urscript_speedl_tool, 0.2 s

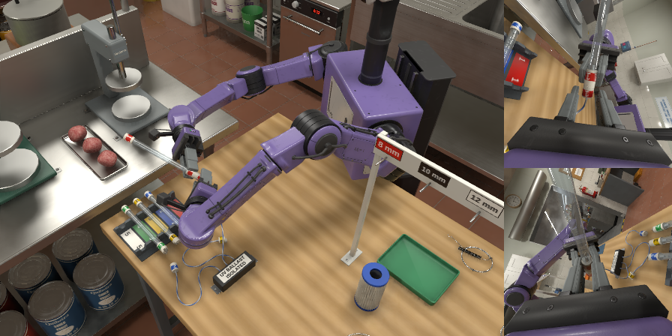R -176 825 809, 22 3 -98, -49 87 -9, 18. L -144 838 787, -4 27 96, 51 -83 25, 34. Base. Camera 1015, -1 71 70, 100 2 0

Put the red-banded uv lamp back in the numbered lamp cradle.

speedl(in_tool([0.000, 0.000, 0.000, 0.00, 0.00, 0.00]), a=5) # right
rq_move(255) # right
speedl(in_tool([0.004, 0.002, -0.012, 0.00, 0.00, 0.00]), a=5) # left
rq_move(162) # left
set_base([0.000, 0.000, 0.00])
